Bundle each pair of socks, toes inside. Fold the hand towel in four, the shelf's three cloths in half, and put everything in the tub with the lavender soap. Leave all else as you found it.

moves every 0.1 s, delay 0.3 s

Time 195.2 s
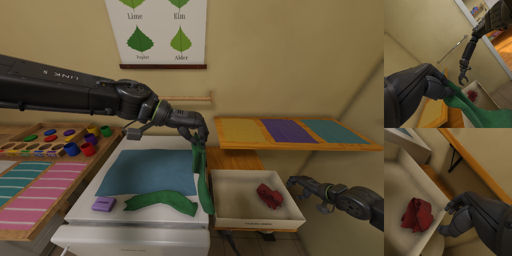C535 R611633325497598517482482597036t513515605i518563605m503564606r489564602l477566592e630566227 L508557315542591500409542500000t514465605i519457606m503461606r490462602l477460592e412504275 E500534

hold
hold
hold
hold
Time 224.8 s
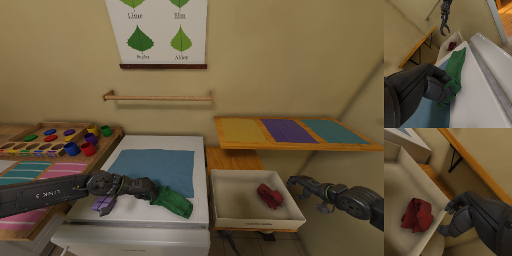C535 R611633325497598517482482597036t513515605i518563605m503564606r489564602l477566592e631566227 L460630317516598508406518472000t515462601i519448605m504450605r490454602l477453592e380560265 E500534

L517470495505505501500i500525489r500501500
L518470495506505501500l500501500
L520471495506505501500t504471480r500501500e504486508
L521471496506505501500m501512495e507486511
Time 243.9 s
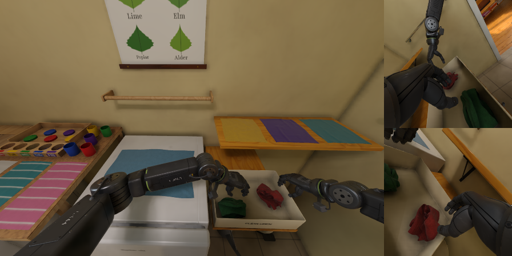C535 R603633327494599513463486592036t513515605i518563605m503564606r489564602l477566592e630557237 L546625318521598500402521500034t512484604i518437605m503437606r489437602l477435592e443592301 E500534

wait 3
R498499499
hold
hold
R498499499
hold
hold
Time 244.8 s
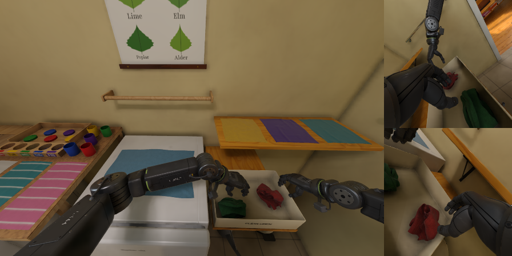C535 R603633327494599513463486592036t513515605i518563605m503564606r489564602l477566592e630557237 L546625318521598500402521500034t512484604i518437605m503437606r489437602l477435592e443592301 E500534

R498507502500499500500t500499500i500501500r500501500
R497516505500498500500t500498500i500503500m500502500r500503500l500502500
R497523507500497499500t500495500i500506500m500505500r500505500l500505500
R497525507500497499500t500498500i500502500m500502500r500502500l500502500
R497525507500497499500t500494500i500506500m500506500r500506500l501503500
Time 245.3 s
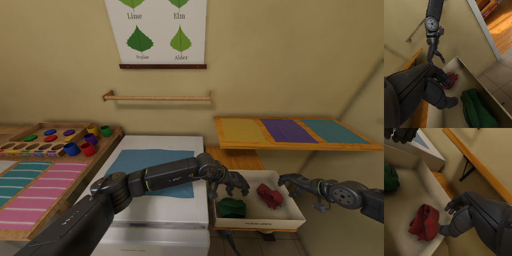C535 R603634327494599513463486592036t513515605i518564605m503564606r489564602l477566592e630559238 L546625318521598500402521500034t512484604i518437605m503437606r489437602l477435592e443593301 E500534

R497524506t500495500l501503500
R498517504500498500500
Rl500503500
hold
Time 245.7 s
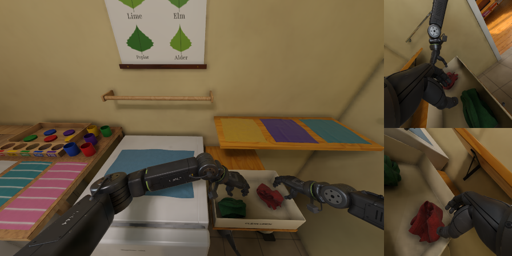C535 R602642330494599513460486590044t512511605i518568605m503568606r489568602l477569592e630565241 L546625318521598500402521500034t512484604i518437605m503437606r489437602l477435592e443592301 E500534

hold
hold
R498505501498500499500
R498511502496500498500
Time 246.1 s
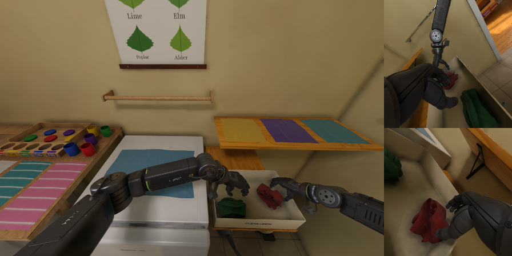C535 R602646331494599512458486590052t512507605i518572605m503572606r489572602l477574592e629569242 L546625318521598500402521500034t512484604i518437605m503437606r489437602l477435592e443592301 E500534

R497517503494501497500e496513511
R498518503494501496500
R497518503494500496500
R498517502494500497500
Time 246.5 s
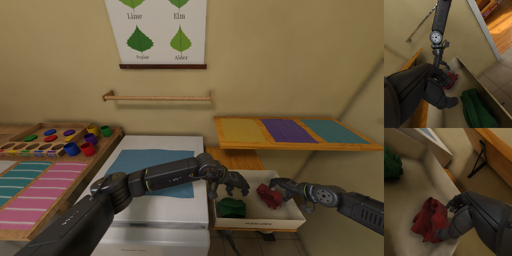C535 R602649331495599510458489590052t512507605i518572605m503572606r489572602l477574592e629571243 L546625318521598500402521500034t512484604i518437605m503437606r489437602l477435592e443592301 E500534

R498512501496500498500
hold
hold
hold
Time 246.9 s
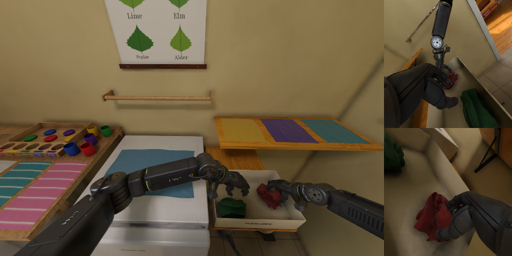C535 R602655332499600503458497591052t512507605i518572605m503572606r489572602l477574592e627575247 L546625318521598500402521500034t512484604i518437605m503437606r489437602l477435592e443592301 E500534

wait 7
Rt500502500i500498500m500497500r500498500l500499500
Rt500505500m500498500r500494500l500494500
Rt501518498i499491500m500495499r500494500
Rt500503500i500498500m500499500r500498500l500498499
Rt501511498i500492499m500495499r500495500l500496500
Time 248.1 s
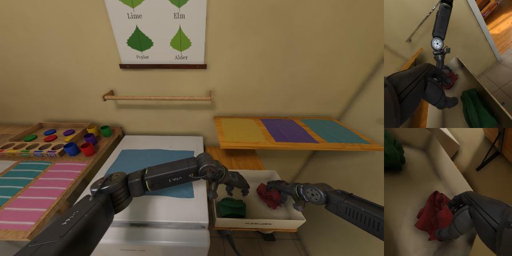C535 R602656332500600502458498591052t512507605i518572605m503571606r489572602l477573592e627576248 L546625318521598500402521500034t512484604i518437605m503437606r489437602l477435592e443592301 E500534

Rt501518495i500487498m500490499r500493500l500493500
Rt502522494i500486498
Rt502522492i499486497m500490498r500493500l500494500
Rt501509498i500492499m500493499r500493500l500494500
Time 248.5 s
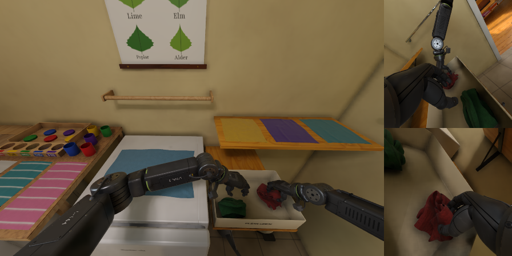C535 R602656332500600502458498591034t513519604i518564605m503566605r489565602l477567592e627576248 L546625318521598500402521500034t512484604i518437605m503437606r489437602l477435592e443592301 E500534

Rt500500501i500496499r500493500l500493500
Ri500495499r500495500
Rt500499501i500496499m500497500r500496500l500495500
Rt500501500
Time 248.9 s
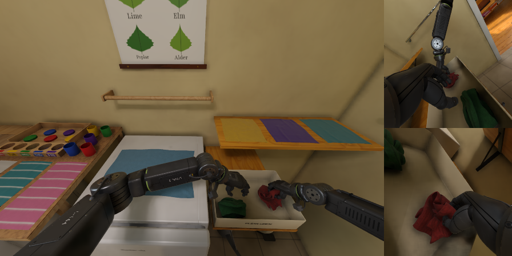C535 R602656332499600502458498591007t514536599i517555604m503556604r489557602l477559592e627576248 L546625318521598500402521500034t512484604i518437605m503437606r489437602l477435592e443592301 E500534

Rt501512495i500491497m500495499r500498500
Rt503524488i499484495m501492498r500498500
Rt504527485i499482493m501491497l500499500
Rt504526484i499481492m501490496r500498500l500498500
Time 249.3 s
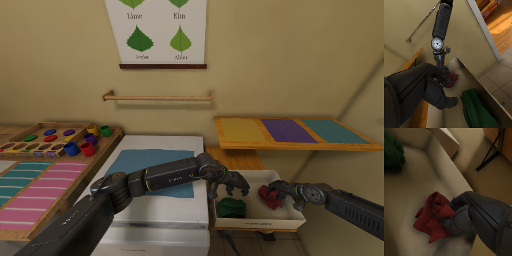C535 R602656332500600502458498591008t514533602i518553604m503553604r489551602l477552592e627576248 L546625318521598500402521500034t512484604i518437605m503437606r489437602l477435592e443592301 E500534

Rt504527483i499479491m500489496r500497500l500497500
hold
Rt503527483l500498500
Rt503528482i496478491m501488495r500498500l500498500
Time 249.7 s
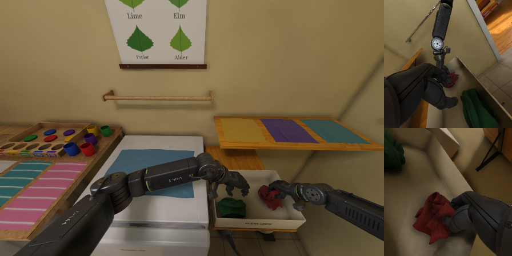C535 R602656332499600502458498591004t514536601i518553604m504552604r489549602l477551592e627576248 L546625318521598500402521500034t512484604i518437605m503437606r489437602l477435592e443592301 E500534

Rm501488495
hold
Rt503529482i496477490m500488495r500499500l500499500
Rm500487495r500499500
Rt503530481l500499500
Ri498476489r500498500l500499500
Rt504531480m502487494l500498500
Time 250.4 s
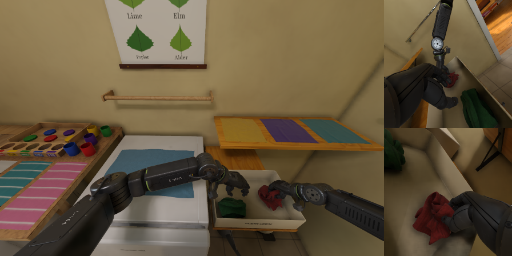C535 R602656332499600502458498591003t515536601i520552605m503551605r489546602l477547592e627576248 L546625318521598500402521500034t512484604i518437605m503437606r489437602l477435592e443592301 E500534

R498498500
R497493501i499475489
R496487503
R495483504i499475489
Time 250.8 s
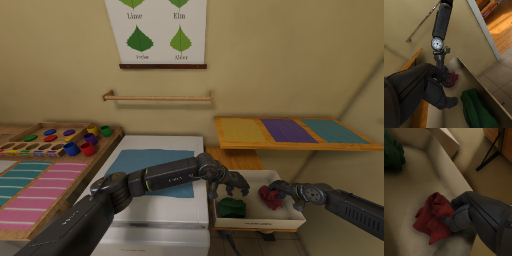C535 R602656332499600502458498591003t514536602i518552605m504550606r489544602l476546592e627576248 L546625318521598500402521500034t512484604i518437605m503437606r489437602l477435592e443592301 E500534

R495481504r500499500
R495481504500499500500
R494481505501498501500
R494481505502497501500
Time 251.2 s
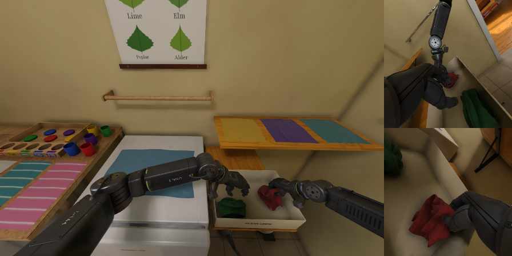C535 R601652333500600502458498591003t515536602i517552606m505550606r489544602l477545592e627576248 L546625318521598500402521500034t512484604i518437605m503437606r489437602l477435592e443592301 E500534

R494482505502497501500
R494482505502497501500
R494483505
R496488503501498500500
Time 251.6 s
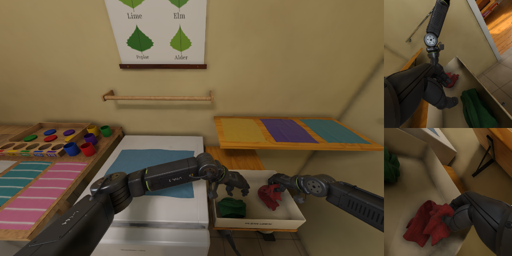C535 R599645336499600503456497590003t515536602i517552606m505550606r489543602l477545592e627573248 L546625318521598500402521500034t512484604i518437605m503437606r489437602l477435592e443592301 E500534

R497493501
Rm499486494
hold
hold
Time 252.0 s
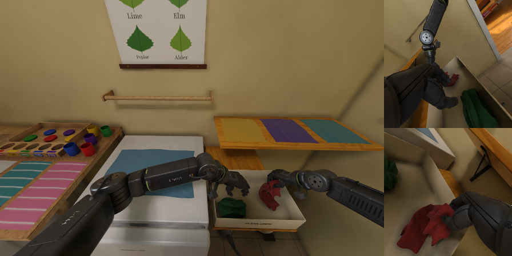C535 R598641337498600504454495588003t515536602i517552606m505550606r489543602l477545592e627573248 L546625318521598500402521500034t512484604i518437605m503437606r489437602l477435592e443592301 E500534

Rt504532479i499474488l500499500
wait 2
Rr500499500
hold
R498494500501499500500 L490497500500500499500
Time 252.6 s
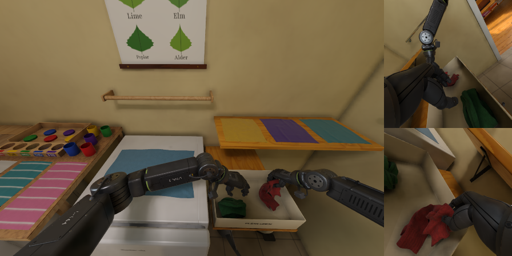C535 R597641337498600504453495588002t515536602i518553606m502549606r489543602l476544592e627573248 L546625318521598500402521500034t512484604i518437605m503437606r489437602l477435592e443592301 E500534

R497486503502498499500 L477492502
R496478504502497498500 L465488503499500498500
R495474505502496498500 L458486503499500498500
R494472505503495498500 L457487504500500497500
R494472504503495498500 L457487504
R493472503503494498500 L457487505500500497500
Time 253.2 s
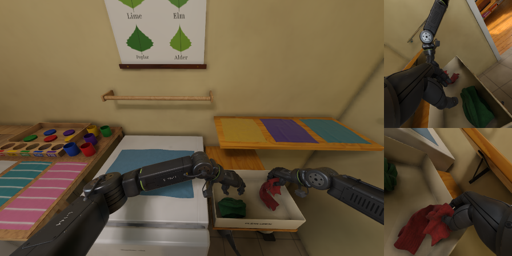C535 R597638338499600506452494587002t515536602i518553606m502549606r489542602l476544592e628572248 L541623319522598500402522500034t512484604i518437605m503437606r489437602l477435592e437592300 E500534

R493472502503493497500 L457487505499500497500
R493472502503491497500 L456488505499500497500e463492487
R492471501504491497500 L457488505500500497500
R492471501504490497500 L456488505500500496500
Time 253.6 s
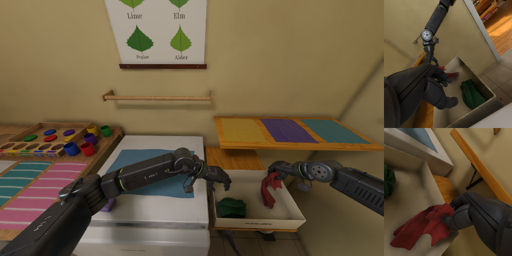C535 R595629340501600509447493584002t515536602i518553606m502549606r489542602l476544592e628570248 L527619320525597500403525500034t512484604i518437605m503437606r489437602l477435592e424591297 E500534

R491471500504491497500 L457489506500500496500
R493476500503492498500 L465491504
L479495502
R498494499
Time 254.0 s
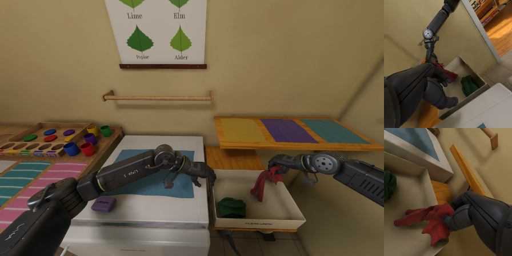C535 R593620341503599513438492578002t515536602i518553606m502549606r489542602l476544592e629568248 L513615322529596500404529500034t512484604i518437605m503437606r489437602l477435592e412589292 E500534

hold
hold
hold
hold
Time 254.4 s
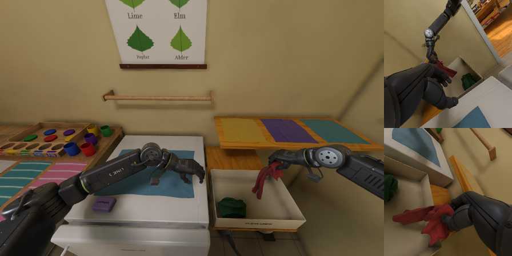C535 R592614341504599516433491573002t516537602i518553606m502549606r489542602l476544592e629567248 L504613324531595500405531500034t512484604i518437605m503437606r489437602l477435592e406588288 E500534

R498499499500500499500
hold
hold
hold
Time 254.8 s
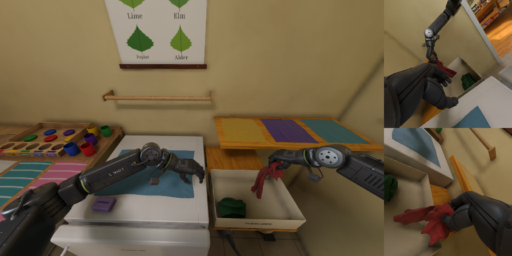C535 R592614341504599516433491573002t516537602i518553606m502549606r489542602l476544592e629567248 L504613324531595500405531500034t512484604i518437605m503437606r489437602l477435592e405588288 E500534

hold
hold
hold
hold
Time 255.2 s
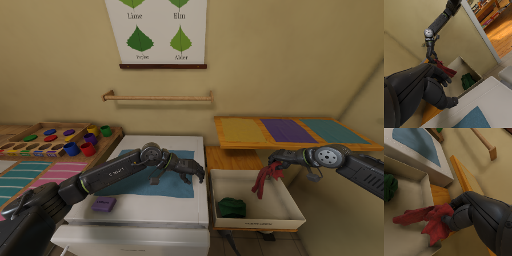C535 R592614341505599516433491573002t516537602i518553606m502549606r489542602l476544592e629567248 L504613324531595500405531500034t512484604i518437605m503437606r489437602l477435592e405588288 E500534

hold
hold
hold
hold
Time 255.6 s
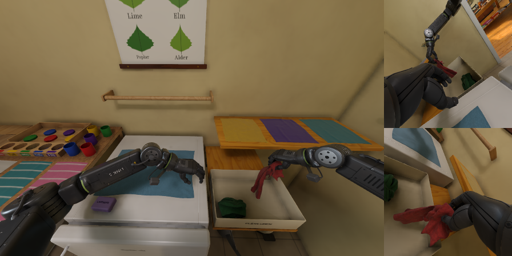C535 R592614341505599516433491573002t516537602i518553606m502549606r489542602l476544592e629567248 L504613324531595500405531500034t512484604i518437605m503437606r489437602l477435592e405588288 E500534

hold
hold
hold
hold
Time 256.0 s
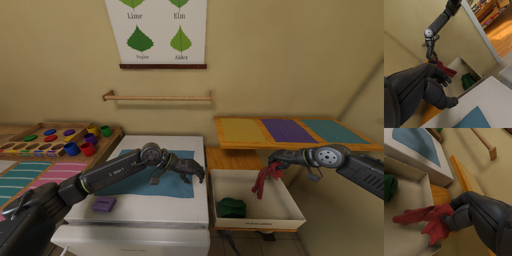C535 R592614341505599516433491573002t516537602i518553606m502549606r489542602l476544592e629567248 L504613324531595500405531500034t512484604i518437605m503437606r489437602l477435592e405588288 E500534

R498499500500499500500
R491499501502493499500
R482499503503486497500
R475499505504481495500
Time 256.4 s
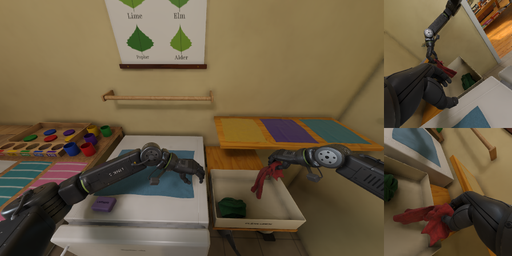C535 R592614341504599516432491573002t516537602i518553606m502549606r489542602l476544592e629567248 L504613324531595500405531500034t512484604i518437605m503437606r489437602l477435592e405588288 E500534

R472500505505479495500
R471500506505478495500
R470501505505478495500
R469502506505478495500 L499499499
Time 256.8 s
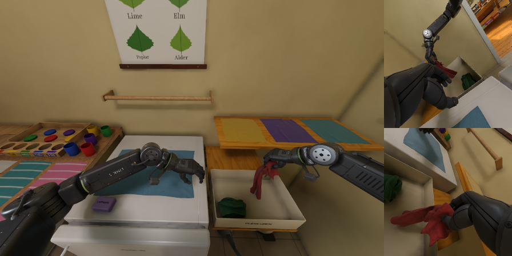C535 R586614342505598520422492562001t516537602i518553606m502548606r489542602l476544592e628569251 L504613324531595500405531500034t512484604i518437605m503437606r489437602l477435592e405588289 E500534

R468505506504479495500e488513523
R466509507504479495500m502488494e486514525
R465512507504480494500
R466516506505480494500
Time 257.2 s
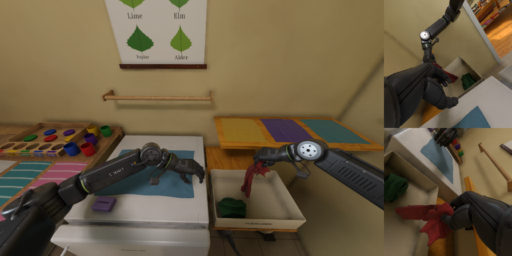C535 R577615345505596527408494540001t517537602i518553606m502548605r489542602l476544592e625574257 L504613324531595500405531500034t512484604i518437605m503437606r489437602l477435592e405588288 E500534

R469517504504482495500
R472517501502487497500
R476516500500492499500
R479517500499495500500i498472487
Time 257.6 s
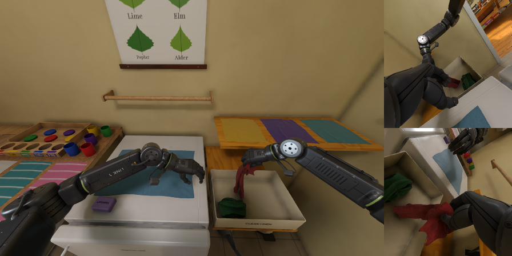C535 R566619348504595532401499517000t518537602i518554606m503547605r489542602l476544592e620579265 L504613324531595500405531500034t512484604i518437605m503437606r489437602l477435592e405588288 E500534

R480517499499497500500
R481518499499497500500
R481517499498498500500
R481517499498497502500
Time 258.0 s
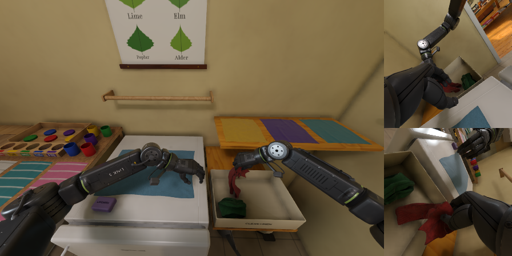C535 R558625348502594533400500507000t519538602i518554606m503547605r489542602l476544592e616584270 L504613324531595500405531500034t512484604i518437605m503437606r489437602l477435592e406588288 E500534

R481517499498498504500
R481517499498498507500
R481516498497498508500
R480516498497497508500
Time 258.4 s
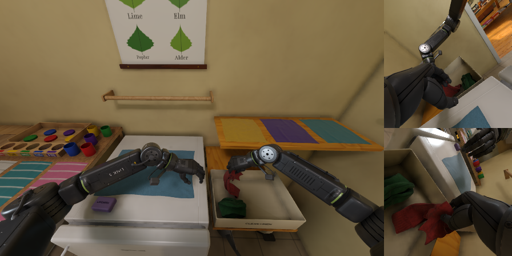C535 R552632348501595531400499504000t519538602i518554606m503547605r489542602l476544592e612587273 L504613324531595500405531500034t512484604i518437605m503437606r489437602l477435592e406588288 E500534

R481515497498497507500l500499500
R486511498499498505500
hold
hold
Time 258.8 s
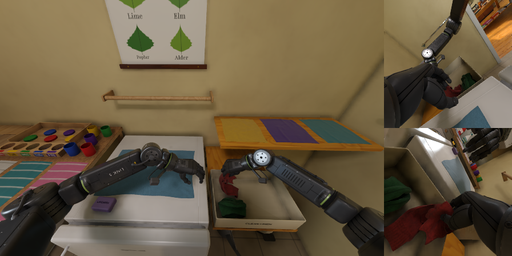C535 R545637348491596527400491501000t519538602i518554607m503547605r489542602l476544592e609592274 L504613324531595500405531500034t512484604i518437605m503437606r489437602l477435592e406588288 E500534

hold
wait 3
R498500496498500507500
R497501494497499515500
R497502492496499520500
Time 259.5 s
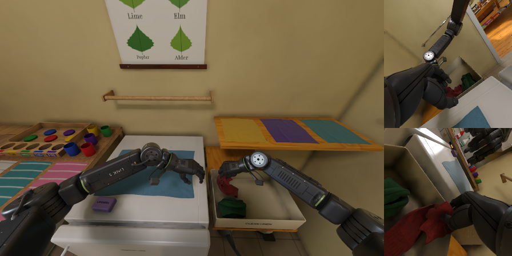C535 R542640348488596527401487500000t519538602i518554607m503547605r489542602l476543592e607595274 L504613324531595500405531500034t512484604i518437605m503437606r489437602l477435592e406588288 E500534

R498502493496499522500t500530480
R499503493496499522500
R500504494496499522500e493516491
R501505494497500523500
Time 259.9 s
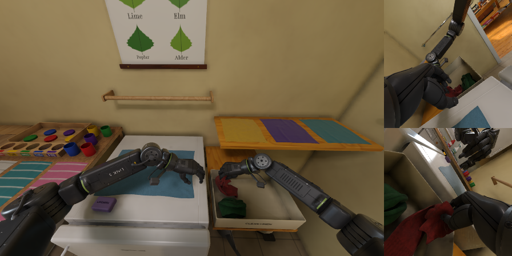C535 R541640346473593523404472500000t519538601i518554607m503547605r489542602l476543592e607597272 L504613324531595500405531500034t512484604i518437605m503437606r489437602l477435592e406588288 E500534

R502506494497500523500
R503508495497500523500m501488494
R504509495497500521500
R505509496498500518500r500499500
